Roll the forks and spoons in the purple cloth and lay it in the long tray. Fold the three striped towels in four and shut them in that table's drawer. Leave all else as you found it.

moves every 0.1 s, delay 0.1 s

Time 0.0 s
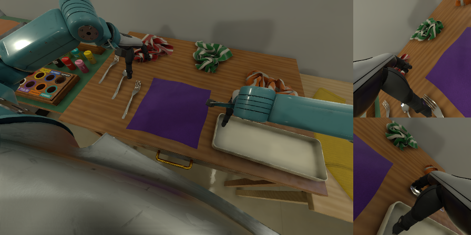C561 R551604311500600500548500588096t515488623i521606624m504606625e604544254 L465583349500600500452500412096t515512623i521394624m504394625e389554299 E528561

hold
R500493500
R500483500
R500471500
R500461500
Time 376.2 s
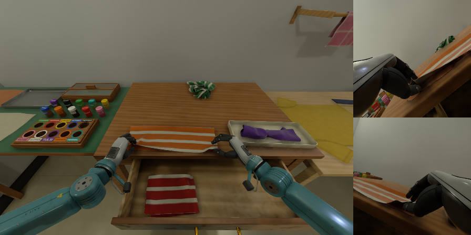C542 R543614328435560547494434575017t515531624i521562626m505563626e614594227 L455614329515574566492567426016t515468624i521438625m504437625e385588238 E500542

Ri500499500 Lm500501500
Lt500495500i500500501m500501500
Rt500501500 L500499500t501489498i500503499m500503499
R500499500 Lt501484496i500507498m500504499
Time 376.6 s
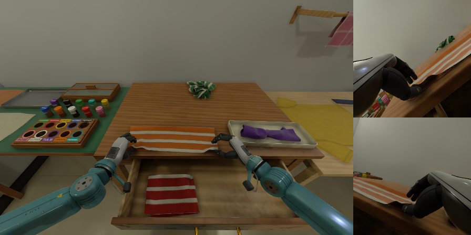C542 R543614328435560547494434575019t515530624i521563625m505563625e614594227 L455614329515574566492567426018t515469624i521435625m504436625e385588238 E500542

Lt500503500i500501500m500501500
L500499500t499508502m500499501
hold
hold
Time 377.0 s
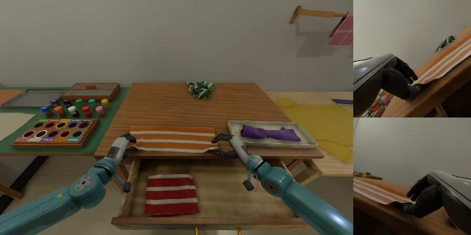C542 R543614328435560547494434575018t515530624i521563625m505563625e614594227 L455614329515574566492567426015t515467624i521438625m504437625e385588238 E500542

Lt500502500
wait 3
R503497498 L499497497
R506494496499500500500 L498493494499500500500
R508490494497501499500 L498489492497500500500
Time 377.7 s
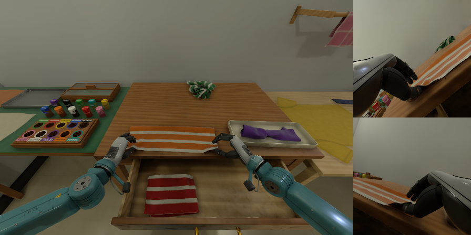C542 R544613327435560547494434575018t515530624i521563625m505563625e614594227 L455613328515574566492567426018t515470624i521437625m504437625e384587238 E500542

R508487492495502498500 L498487491495501501500
R507485491492503497500 L497486490493502501500
R505484491491503496500 L497486490492502501500
R504487493492503497500 L498489493493502501500
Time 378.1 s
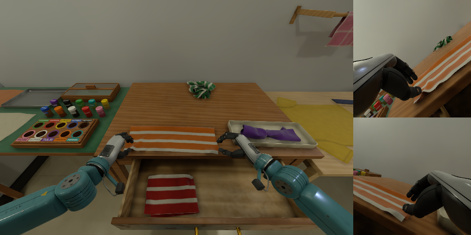C542 R547607324438566543494442581018t515530624i521563625m505563625e614594222 L453607324515579559490561421018t515470624i521437625m504437625e381582239 E500542

R502491495495502498500 L499493495495501501500
hold
hold
R500500500
